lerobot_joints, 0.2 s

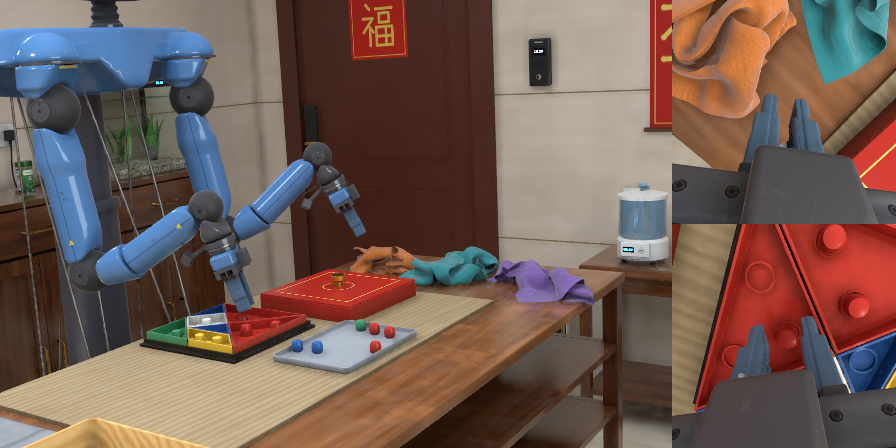R joints -21 1 121 3 -105 -8, 451 -63 890, 26 15 -95, 50 -87 0, 30. L joints 36 2 130 0 -106 -2, 413 454 952, 36 26 -90, 55 -83 -2, 13. Torso joints 664. Base. Camera 1698 -1468 1386, -57 80 -18, 82 57 -6
{"right_j1.pos": -20.7, "right_j2.pos": 1.5, "right_j3.pos": 120.6, "right_j4.pos": 3.0, "right_j5.pos": -104.9, "right_j6.pos": -7.8, "right_grip.pos": 32, "left_j1.pos": 35.5, "left_j2.pos": 2.4, "left_j3.pos": 129.8, "left_j4.pos": -0.2, "left_j5.pos": -106.3, "left_j6.pos": -2.3, "left_grip.pos": 14, "t1.pos": 663.5, "forward.pos": 0.0, "left.pos": 0.0, "turn_left.pos": 0.0}

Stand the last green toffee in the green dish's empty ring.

{"right_j1.pos": -19.8, "right_j2.pos": 5.2, "right_j3.pos": 117.9, "right_j4.pos": 4.7, "right_j5.pos": -104.6, "right_j6.pos": -12.6, "right_grip.pos": 32, "left_j1.pos": 35.4, "left_j2.pos": 2.4, "left_j3.pos": 129.8, "left_j4.pos": -0.2, "left_j5.pos": -106.3, "left_j6.pos": -2.3, "left_grip.pos": 14, "t1.pos": 663.5, "forward.pos": 0.1, "left.pos": 0.0, "turn_left.pos": 0.0}
